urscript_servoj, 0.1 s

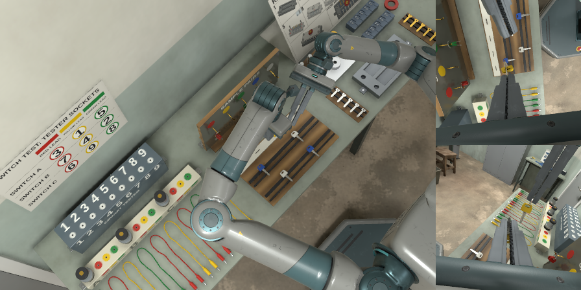R joints 55 34 -44 100 -64 73 114, 557 -16 286, -23 90 -38, 91 34 23, 6. L joints 100 25 -82 102 101 -100 -12, 568 76 323, 0 0 -100, -100 0 0, 1. Torso joints 748. Base. Camera 185 508 1813, 30 -19 -94, -71 -70 -8
servoj([0.9599, 0.5854, -0.7704, 1.7517, -1.1087, 1.2745, 1.9931]) # right
rq_move(243) # right
servoj([1.7453, 0.4440, -1.4242, 1.7816, 1.7705, -1.7495, -0.2068]) # left
rq_move(253) # left
set_torso([0.748])
set_base([0.000, 0.000, 0.0000])

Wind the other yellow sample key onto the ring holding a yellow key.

servoj([0.8917, 0.6025, -0.7011, 1.8751, -1.0855, 0.9755, 2.2764]) # right
rq_move(255) # right
rq_move(255) # left
set_base([0.000, 0.000, 0.0004])
